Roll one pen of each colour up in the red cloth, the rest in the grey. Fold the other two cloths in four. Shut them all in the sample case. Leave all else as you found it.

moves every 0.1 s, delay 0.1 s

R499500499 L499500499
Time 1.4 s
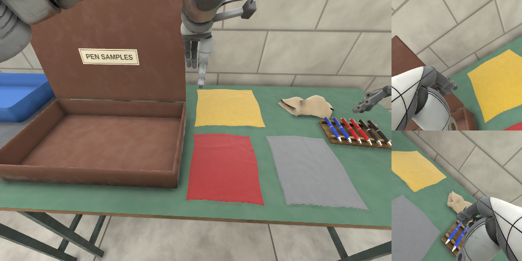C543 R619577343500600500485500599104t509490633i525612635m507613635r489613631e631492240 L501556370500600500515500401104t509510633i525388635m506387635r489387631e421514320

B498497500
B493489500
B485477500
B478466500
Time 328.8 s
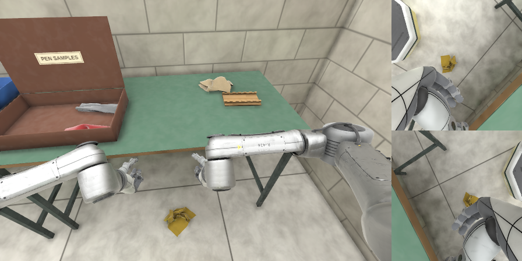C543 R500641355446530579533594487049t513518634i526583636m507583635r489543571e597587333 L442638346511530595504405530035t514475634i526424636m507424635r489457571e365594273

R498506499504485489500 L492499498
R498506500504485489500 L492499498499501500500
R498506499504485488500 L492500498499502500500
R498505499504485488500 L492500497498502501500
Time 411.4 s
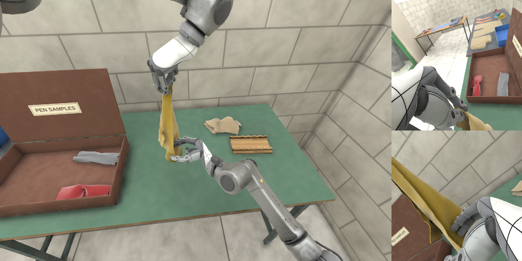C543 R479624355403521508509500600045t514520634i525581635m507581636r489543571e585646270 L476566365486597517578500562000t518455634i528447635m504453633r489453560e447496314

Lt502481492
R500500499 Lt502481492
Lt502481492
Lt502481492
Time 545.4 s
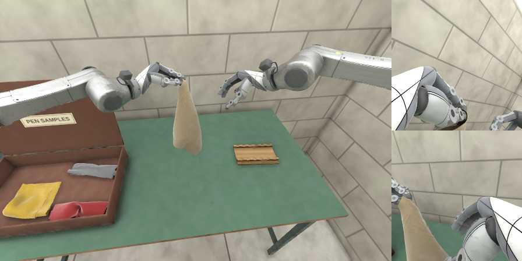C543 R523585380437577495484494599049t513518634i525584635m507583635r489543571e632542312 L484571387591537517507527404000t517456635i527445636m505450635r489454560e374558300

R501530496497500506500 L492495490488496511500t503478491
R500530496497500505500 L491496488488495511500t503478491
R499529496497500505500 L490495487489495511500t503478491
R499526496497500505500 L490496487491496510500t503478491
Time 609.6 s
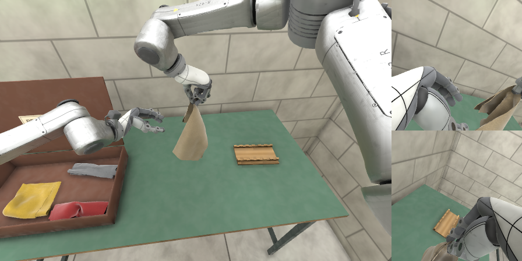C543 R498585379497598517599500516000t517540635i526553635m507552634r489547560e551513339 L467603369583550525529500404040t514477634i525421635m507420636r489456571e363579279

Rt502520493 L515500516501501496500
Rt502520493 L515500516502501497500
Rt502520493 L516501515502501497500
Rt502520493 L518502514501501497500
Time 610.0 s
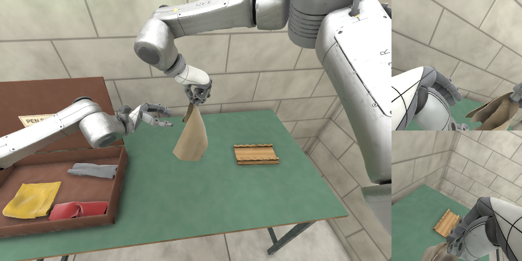C543 R498585379497598517599500516000t517540635i526553635m507552634r489547560e551513339 L474603376586545525528500404041t514478634i525420635m507420635r489456571e368582286

Rt502520493 L519504511500501498500
Rt502520493 L519506508
Rt502520493 L520508506
Rt502520493 L519509504
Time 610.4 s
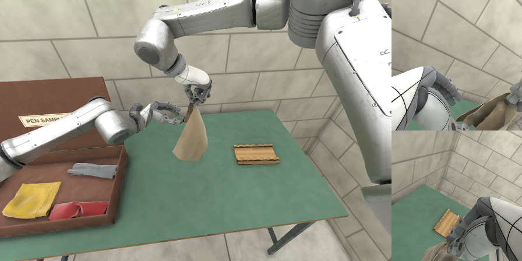C543 R498585379497598517599500516000t517540635i526553635m507552634r489547560e551513339 L481604381587543523526500403041t514478634i525420635m507420635r489456571e374586292

Rt502520493 L517508503
Rt502520493 L514507502
Rt502520493 L511505501
Rt502520493 L507503500
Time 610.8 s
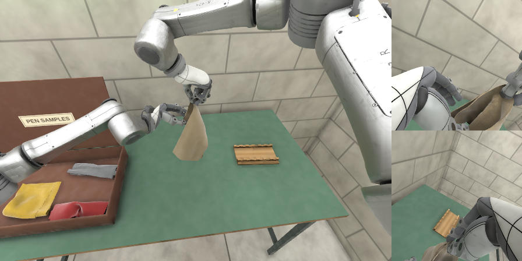C543 R498585379497598517599500516000t517540635i526553635m507552634r489547560e551513339 L488608383587543523526499403041t514478634i525420635m507420635r489456571e380590296

Rt502520493 L503502500
Rt502520493 L501501499
Rt502520493
Rt502520493
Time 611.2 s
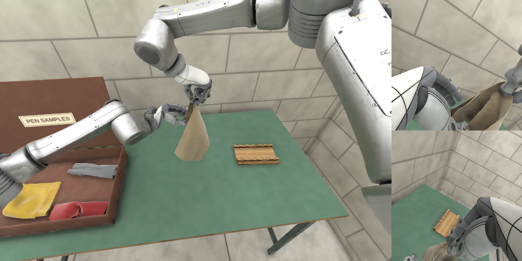C543 R498585379497598517599500516000t517540635i526553635m507552634r489547560e551513339 L489608383587543524526500404041t514478634i525420635m507420635r489456571e382592296

Rt502520493
Rt502520493
Rt502520493
Rt502520493
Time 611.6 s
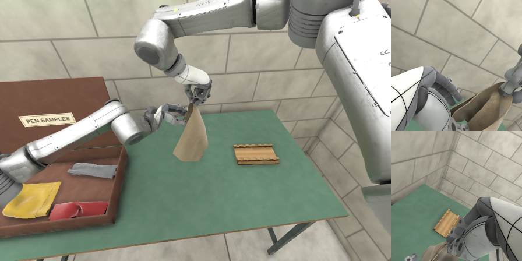C543 R498585379497598517599500516000t517540635i526553635m507552634r489547560e551513339 L489608383587543524526500404041t514478634i525420635m507420635r489456571e382592296

Rt502520493
Rt502520493
Rt502520493
Rt502520493
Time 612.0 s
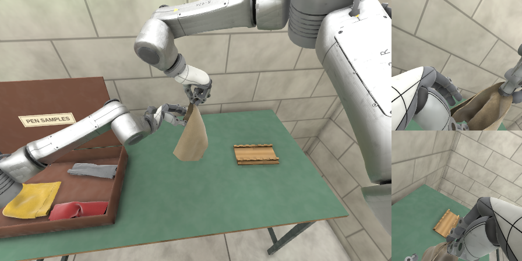C543 R498585379497598517599500516000t517540635i526553635m507552634r489547560e551513339 L489608383587543524526500404041t514478634i525420635m507420635r489456571e382592296

Rt502520493
Rt502520493
Rt502520493 Lt500498500i500502500m500502500
Rt502520493 Lt501495500i500505500m500505500
Rt502520493 Lm500505500
Rt502520493 Lt501496500i500505500m500505500
Rt502520493 Lt500497500i500505500m500505500
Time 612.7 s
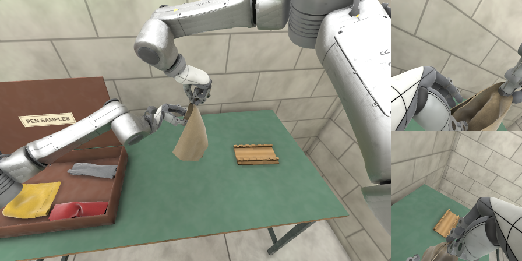C543 R498585379497598517599500516000t517540635i526553635m507552634r489547560e551513339 L489608383587543524526500404032t515473634i525425635m507425635r489456571e382592296

Rt502520493 Lt500497500i500505500m500505500
Rt502520493 Lt500497500i500505500m500505500
Rt502520493 Lt501497500i500505500m500505500
Rt502520493 Lt501496500i500505500m500505500
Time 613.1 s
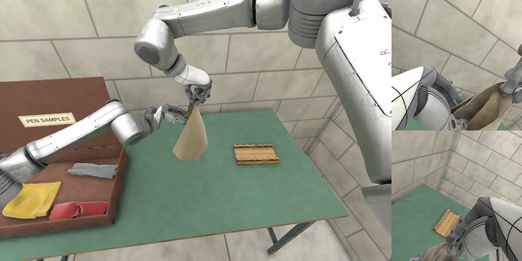C543 R498585379497598517599500516000t517540635i526553635m507552634r489547560e551513339 L489608383587543524526500404023t515470634i525431635m507431635r489456571e382592296

Rt502520493 Li500505500m500505500
Rt502520493 Lt501496500i500505500m500505500
Rt502520493 Lt501496500i500505500m500505500
Rt502520493 Li500505500m500505500
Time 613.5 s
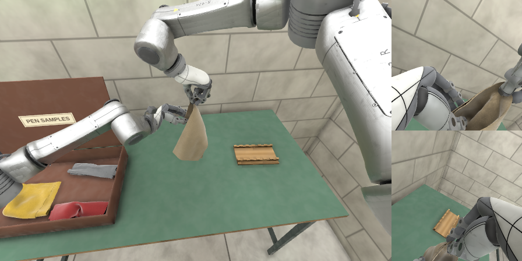C543 R498585379497598517599500516000t517540635i526553635m507552634r489547560e551513339 L489608383587543524526500404012t516466634i526437636m507437636r489456571e382592296

Rt502520493 Lt501496500i500505500m500505500
Rt502520493 Li500505500m500505500
Rt502520493 Lt501496501i500506500m500505500
Rt502520493 Lt501496500i500506499m500506499
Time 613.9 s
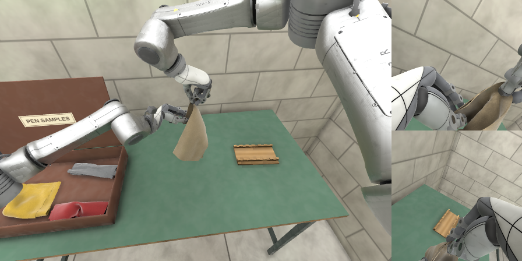C543 R498585379497598517599500516000t517540635i526553635m507552634r489547560e551513339 L489608383587543524526500404002t517462634i526443636m507444636r489456571e382592296

Rt502520493 Lt501495500i500505499
Rt502520493 Lt501493499m500504499
Rt502520493 Lt501492498i498504499m500504498
Rt502520493 Lt502484495i497508497m499509496r500500497
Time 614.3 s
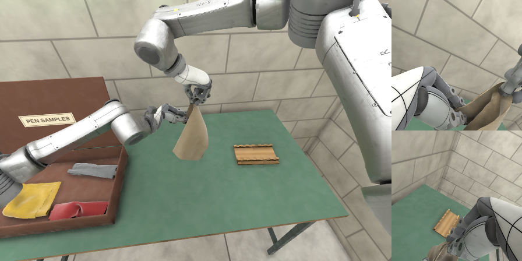C543 R498585379497598517599500516000t517540635i526553635m507552634r489547560e551513339 L489608383587543524526500404000t517461635i527446636m507445637r489456571e382592296

Rt502520493 Lt503477491i496512495m498512493
Rt502520493 Lt503476491m498512493r500500497
Rt502520493 Lt503477491r500500497
Rt502520493 Lt502478491r500500497
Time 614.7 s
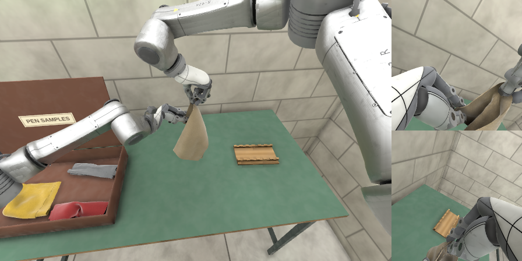C543 R498585379497598517599500516000t517540635i526553635m507552634r489547560e551513339 L489608383587543524526500404000t517459635i527446636m504448635r489456568e382592296

Rt502520493 Lt502478492r500500497
Rt502520493 Lt502478492m501510495r500499497
Rt502520493 L501501499t502478492r500499497
Rt502520493 Lt502478492r500499497
Rt502520493 Lt502478491
Rt502520493 Lt502478491r500499498
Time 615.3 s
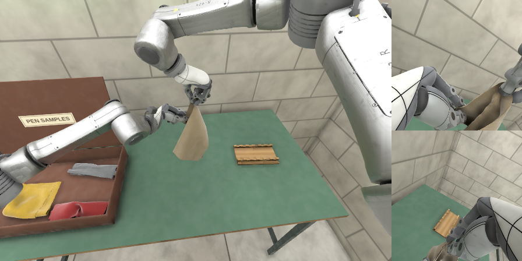C543 R498585379497598517599500516000t517540635i526553635m507552634r489547560e551513339 L489608383587543524526500404000t517459635i527446636m504448635r489455562e382592296

Rt502520493 Lt502478491
Rt502520493 Lt502478491r500498499
Rt502520493 Lt502478491
Rt502520493 Lt502478491
Rt502520493 Lt502478492
Rt502520493 Lt502478492
Rt502520493 Lt502478492
Rt502520493 Lt502478491
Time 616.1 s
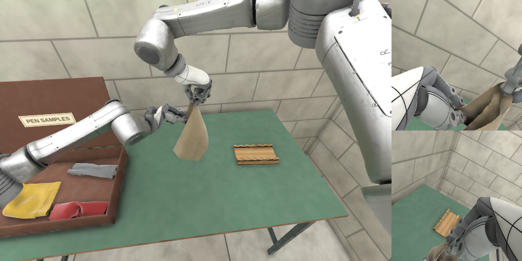C543 R498585379497598517599500516000t517540635i526553635m507552634r489547560e551513339 L489608383587543524526500404000t517459635i527446636m504448635r489453560e382592296

Rt502520493 Lt502478491
Rt502520493 Lt502478491
Rt502520493 Lt502478491
Rt502520493 Lt502478491
R500500498500498501500t502520493 L500500498t502478492
R500499497501495502500t502520493e504493497 L499498497t502478492
R500497496502492503500t502520493e506486494 L498496496t502478492
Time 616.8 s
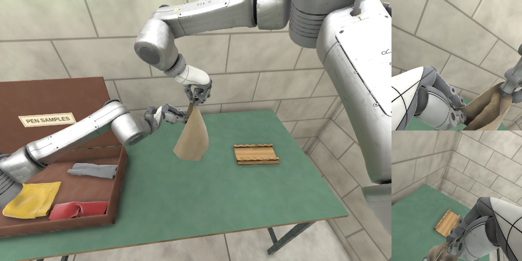C543 R498585378496598517598501518000t517540635i526553635m507552634r489547560e551513339 L489608383587543524526500404000t517459635i527446636m504448635r489453560e382592296

R500496495503489503500t502520493e509485494 L497494495500500502500t502478491
R500496495503487504500t502520493e514488495 L496493495500500503500t502478491
R500497495503486504500t502520493 L496493495500501503500t502478491
R500496496503486504500t502520493 L496494495499501504500t502478491
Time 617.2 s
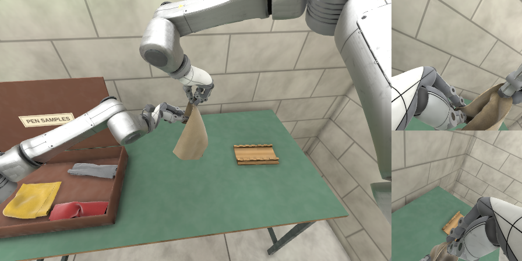C543 R497584377488597520594504535000t517540635i526553635m507552634r489547560e556507337 L487606382586545524526500404000t517459635i527446636m504448635r489453560e380590296

R500496496503486504500t502520493 L495493495499501504500t502478492
R501496495503486505500t502520493 L495492494499501505500t502478492
R501496495503486505500t502520493e525502498 L495492494499501505500t502478491
R502497496503486505500t502520493e524504498 L495492494499501505500t502478491
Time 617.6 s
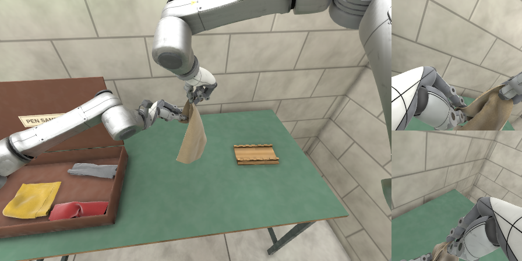C543 R497582376478595520584508554000t517540635i526553635m507552634r489547560e564504336 L485603380583551522525500403000t517459635i527446636m504448635r489453560e377584296

R502498497503486504500t502520493e523502497 L494492495499501506500t502478491
R501498496504486504500t502520493 L494491494499501506500t502478491
R501497496504486505500t502520493 L494491494499501506500t502478492
R502497496503486505500t502520493 L494491494499501507500t502478492
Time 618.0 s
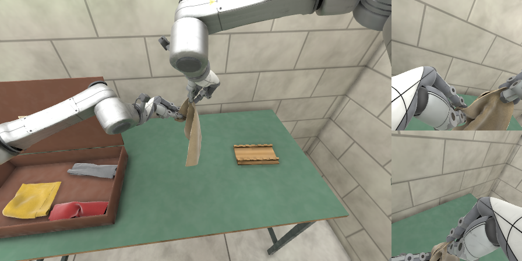C543 R497580375467593519570510570000t517540635i526553635m507552635r489547560e574504334 L482599377579558520524500403000t517459635i527446636m504448635r489453560e375577297

R503498497503486504500t502520493 L494490494499501507500t502478492
R502499497503486504500t502520493 L494490494499501507500t502478491e496478502
R502499497503486505500t502520492 L493490493499501507500t502478491
R502499497503486505500t502520492 L493490493498501507500t502478491
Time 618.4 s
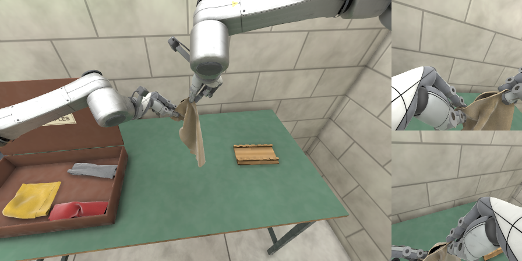C543 R497579374458589515554511584000t517540635i526553635m507552635r489547560e584506332 L479595375573566518523501403000t517459635i527446636m504448635r489453560e373569297

R502500497504485505500t502520493 L494489494498502508500t502478491
R502500497504485504500t502520493 L494488494499502508500t502478491
R502501498503486504500t502520493 L494488494499501508500t502478491
R501501498503486505500t502521493 L495488493498501508500t502478492
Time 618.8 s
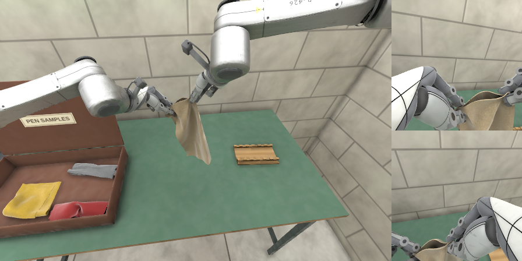C543 R497579373450586510534509594000t517540635i526553635m507552635r489547560e594509330 L476591373566574515521501402000t517459635i527446636m504448635r489453560e372561298

R501501498503486505500t502520493 L495488494498502509500t502478492
R501501498504486505500t502520493 L496488494498502509500t502478492
R500501497504486505500t502520493 L496488493498501509500t502478491
R499501497503486505500t502520493e515508494 L496488493498501509500t502478491
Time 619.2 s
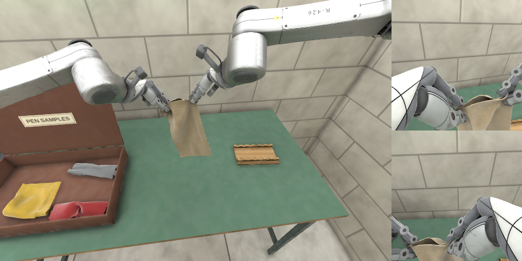C543 R497579372443582503513506599000t517540635i526553635m507553635r489547560e603513328 L473586370556582511519501402000t517459635i527446636m504448635r489453560e372553299

R498501497503486505500t502520493 L496487493498502509500t502478491
R498501498503487504500t502520493 L497488494499502509500t502478491
R499502498503488504500t502520493 L498490495499501508500t502478491
R499501499502490503500t502520493 L498493496499501506500t502478491
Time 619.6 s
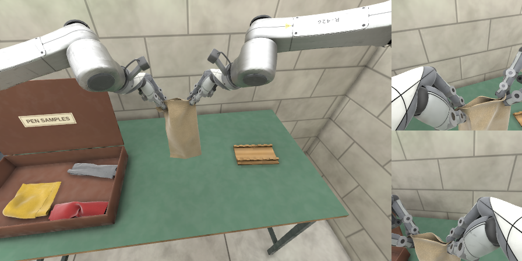C543 R496579371438579494493502600000t517540635i526553635m507553635r489547560e609517326 L471581368546589508517501401000t517459635i527446636m504448635r489453560e374545300

R499501498501493503500t502520493 L499494497499501505500t502478491
R499501498501496502500t502520493 L499496497t502478491
Rt502520493 Lt502478491
Rt502520493 L500501498500500501500t502478491
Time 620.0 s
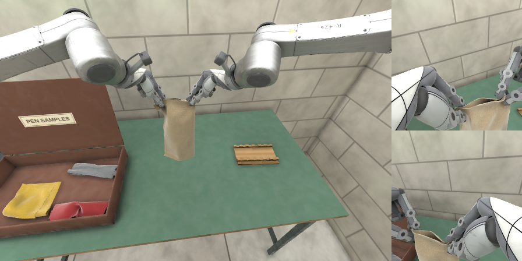C543 R495579371437577490484500599000t517540635i526553635m507553635r489547560e611519325 L471579367541591507516500401000t517459634i527446636m504448635r489453560e375542301

Rt502520493 L500501499t502478491
Rt502520493 Lt502478491
Rt502520493 Lt502478491
R499500498t502520493 Lt502478491
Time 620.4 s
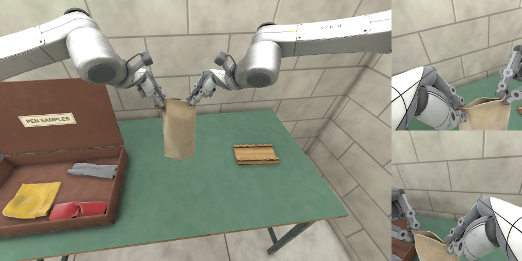C543 R495579371436577490484500599000t517540635i526553635m507553635r489547560e611519325 L471579367540591507516500401000t517459634i527446636m504448635r489453560e375541301

Rt502520493 L499500498t502478491
R499500498t502520493 Lt502478491
Rt502520493 Lt502478491
Rt502520493 Lt502478491
Rt502520493 Lt502478492
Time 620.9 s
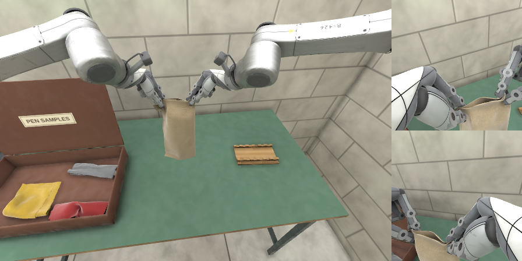C543 R495579370436577490484500599000t517540635i526553635m507553635r489547560e611519325 L470579367540591507516500401000t517459635i527446636m504448635r489453560e375541301

Rt502520493 Lt502478492
Rt502520493 Lt502478491
Rt502520493 Lt502478491 B500504500
Rt502520493 Lt502478491 B499510500
Rt502520493 Lt502478491 B499517500
Rt502520493 Lt502478491 B499523500
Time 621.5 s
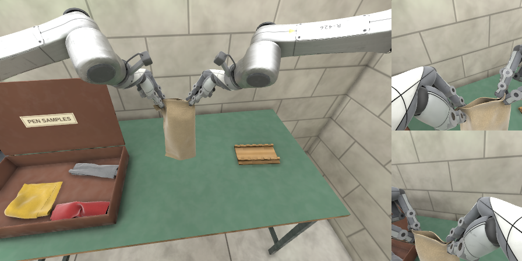C543 R495579370436576490484500599000t517540635i526553635m507553635r489547560e611519325 L470579367540592507516500401000t517459635i527446636m504448635r489453560e375541301

Rt502520493 Lt502478491 B499530500
Rt502520493 Lt502478491 B498537500
Rt502520493 Lt502478491 B498543500
Rt502520493 Lt502478491 B497548500
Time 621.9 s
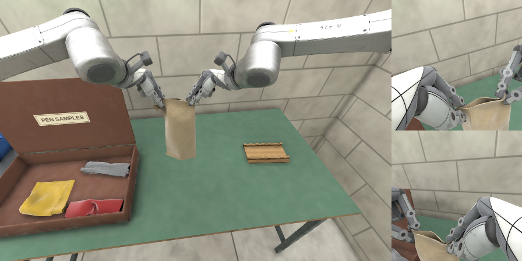C543 R495579370436576490484500599000t517540635i526553635m507553635r489547560e613519325 L470579367540592507516500401000t517459634i527446636m504448635r489453560e377541301

Rt502520493 Lt502478491 B497554500
Rt502520493 Lt502478491 B497559500
Rt502520493 Lt502478491 B497562500
Rt502520493 Lt502478491 B497566500
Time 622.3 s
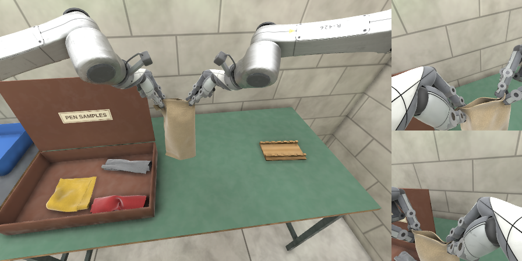C543 R495579370436577490484500599000t517540635i526553635m507553635r489547560e614519326 L470579367540592507516500401000t517459634i527446636m504448635r489453560e378541302

Rt502520493 Lt502478491 B496569500
Rt502520493 Lt502478491 B496572500
Rt502520493 Lt502478491 B496573501
Rt502520493 Lt502478491 B496574500
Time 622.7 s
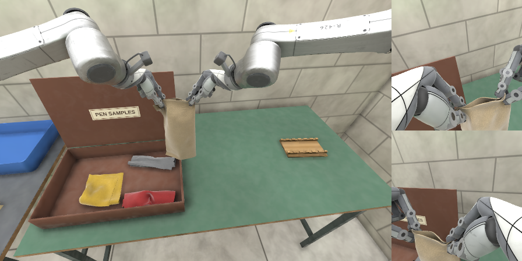C543 R495579370436577490484500599000t517540635i526553635m507553635r489547560e615519326 L470579367540591507516500401000t517459634i527446636m504448635r489453560e379541302

Rt502520493 Lt502478491 B496574500
Rt502520493 Lt502478491 B496574500
Rt502520493 Lt502478491 B497572500
Rt502520493 Lt502478491 B497571500
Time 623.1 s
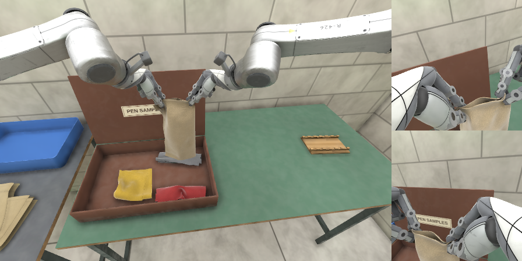C543 R495579370437577490484500599000t517540635i526553635m507553635r489547560e615519326 L470579367540591507516500401000t517459634i527446636m504448635r489453560e379541302

Rt502520493 Lt502478491 B496569500
Rt502520493 Lt502478491 B496566500
Rt502520493 Lt502478491 B497562500
Rt502520493 Lt502478491 B497558501
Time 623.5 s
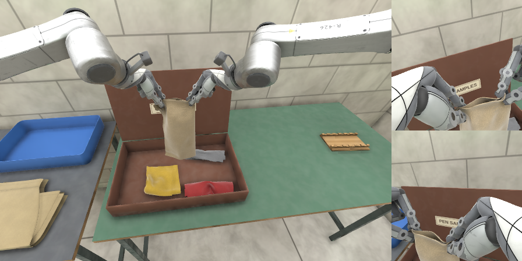C543 R495579370437577490484500599000t517540635i526553635m507553635r489547560e615519326 L470579367540591507516500401000t517459634i527446636m504448635r489453560e379541302

Rt502520493 Lt502478491 B497553501
Rt502520493 Lt502478491 B498548500
Rt502520493 Lt502478491 B498542500
Rt502520493 Lt502478491 B498536500
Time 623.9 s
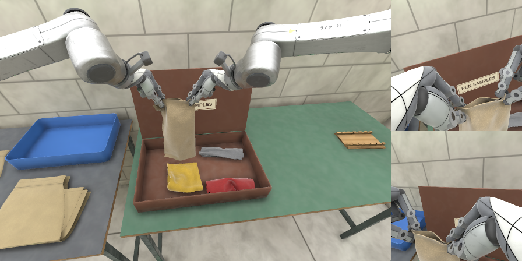C543 R495579370437577490484500599000t517540635i526553635m507553635r489547560e614519326 L470579367540591507516500401000t517459634i527446636m504448635r489453560e378541302

Rt502520493 Lt502478491 B498529500
Rt502520493 Lt502478491 B499523500
Rt502520493 Lt502478491 B499516500
Rt502520493 Lt502478491 B500509500
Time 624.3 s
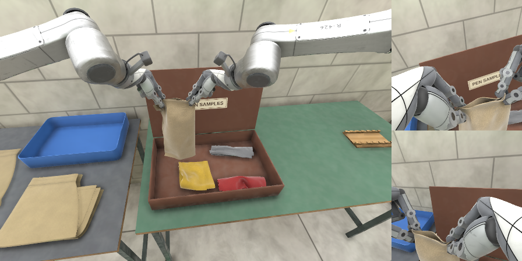C543 R495579370437577490484500599000t517540635i526553635m507553635r489547560e612519325 L470579367540591507516500401000t517459634i527446636m504448635r489453560e377541301

Rt502520493 Lt502478491
Rt502520493 Lt502478491
Rt502520493 Lt502478491
Rt502520493 Lt502478491
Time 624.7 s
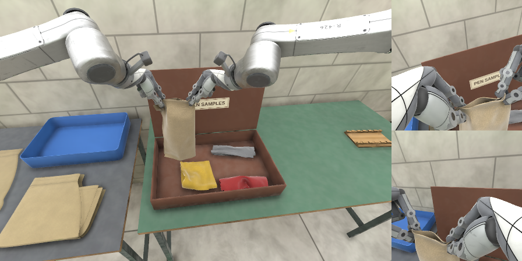C543 R495579370436577490484500599000t517540635i526553635m507553635r489547560e611519325 L470579367540591507516500401000t517459634i527446636m504448635r489453560e375541301

Rt502520493 Lt502478491
Rt502520493 Lt502478491
Rt502520493 Lt502478491
Rt502520493 Lt502478491
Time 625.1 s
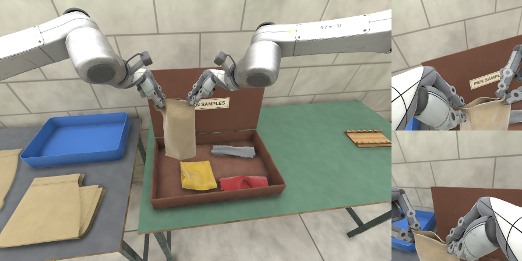C543 R495579370437577490484500599000t517540635i526553635m507553635r489547560e611519325 L470579367540591507516500401000t517459634i527446636m504448635r489453560e375541301

Rt502520493 Lt502478491
Rt502520493 Lt502478491
Rt502520493 Lt502478491
Rt502520493 Lt502478491
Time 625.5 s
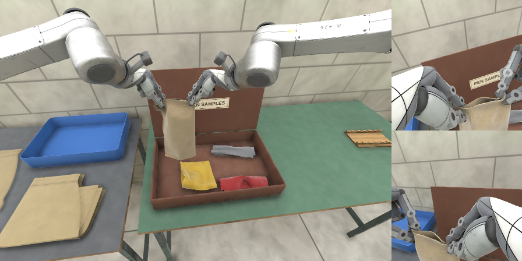C543 R495579370437577490484500599000t517540635i526553635m507553635r489547560e611519325 L470579367540591507516500401000t517459634i527446636m504448635r489453560e375541301

Rt502520493 Lt502478491
Rt502520493 L500501499t502478491
R501505498t502520493 L501505498t502478491
R502511497500500499500t502520493 L502510497t502478491
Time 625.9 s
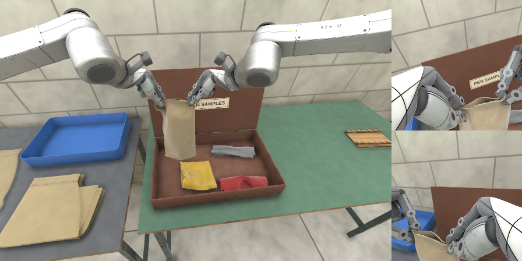C543 R495579370436577490484500599000t517540635i526553635m507553635r489547560e611519325 L470579367540591507516500401000t517459634i527446636m504448635r489453560e375541301

R503516496500500498500t502520493 L503516496t502478491
R504520495501500498500t502520493 L504520495t502478491
R504521494501501498500t502520493 L505521495500501500500t502478491
R504521494500501498500t502520493 L504521495t502478491
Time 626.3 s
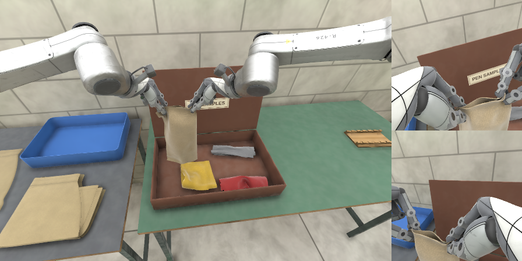C543 R497586369438578491484500599000t517540635i526553635m507553635r489547560e611522326 L472586365540591506516500401000t517459634i527446636m504448635r489453560e376545302

R504521495500500497500t502520493 L504522495t502478491
R504522496t502520493 L504522496t502478491
R504522498501500498500t502520493 L504522499t502478491
R504521502501501498500t502520493e497509505 L503521503501501500500t502478491
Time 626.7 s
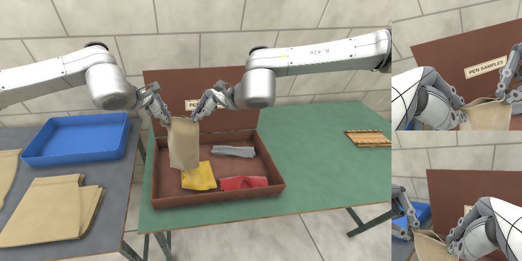C543 R498596368441580491485500599000t517540635i526553635m507553635r489547560e611526327 L474596364540591506515500401000t517459634i527446636m504448635r489453560e376550303

R502519507t502520493 L502519508t502478491
R500517511502500499500t502520493 L500517511502500500500t502478491
R500516514t502520493 L500515514t502478491
R501515515502500500500t502520493 L499514515503500500500t502478491
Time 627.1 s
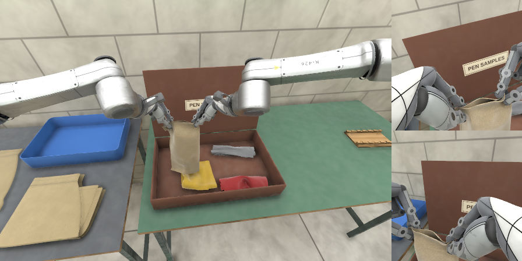C543 R499603372442581493485498599000t517540635i526553635m507553635r489547560e610530330 L474603369540591507514502401000t517459634i527446636m504448635r489453560e378555304

R500514516504500501500t502520493 L499514515504500500500t502478491
R499513516506500501500t502520493 L499514515506500501500t502478491
R499513515506500501500t502520493 L498513515506500501500t502478491
R498514515507501501500t502520493 L498514515506499501500t502478491
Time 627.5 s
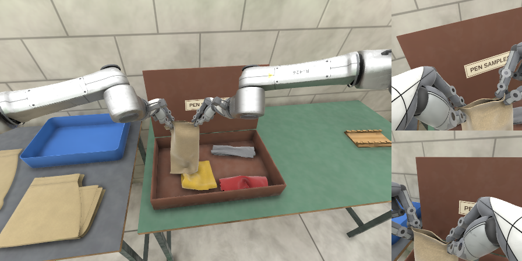C543 R499609379441581497485492599000t517540635i526553635m507553635r489547560e608536332 L474609376539591513514508401000t517459634i527446636m504448635r489453560e379559305

R498515514507501501500t502520493 L498515514507499500500t502478491
R499516514507500501500t502520493 L498516513507500500500t502478491
R499517513507500500500t502520493 L498516512507500501500t502478491
R498517512507501501500t502520493 L498517511507500501500t502478491
